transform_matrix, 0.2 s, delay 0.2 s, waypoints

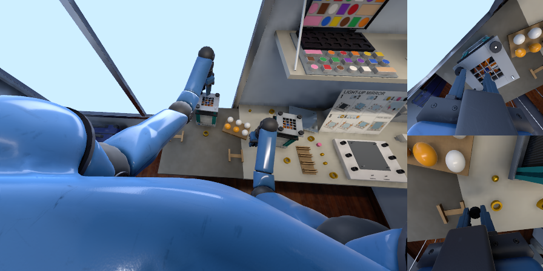R 487 -185 104, 0 0 -100, 26 -97 0, 25. L 693 176 245, 0 0 -100, -63 -77 0, 41. Base. Camera 90 17 871, 43 12 -89, 28 -96 0
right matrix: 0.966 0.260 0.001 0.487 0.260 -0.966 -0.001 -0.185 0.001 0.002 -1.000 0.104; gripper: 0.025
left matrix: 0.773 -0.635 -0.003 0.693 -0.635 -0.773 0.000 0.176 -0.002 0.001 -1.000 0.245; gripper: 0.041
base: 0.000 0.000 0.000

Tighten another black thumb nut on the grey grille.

right matrix: 0.842 0.539 0.005 0.525 0.539 -0.842 0.007 -0.143 0.008 -0.003 -1.000 0.131; gripper: 0.001
left matrix: 0.927 -0.375 -0.002 0.707 -0.375 -0.927 0.005 0.216 -0.003 -0.004 -1.000 0.241
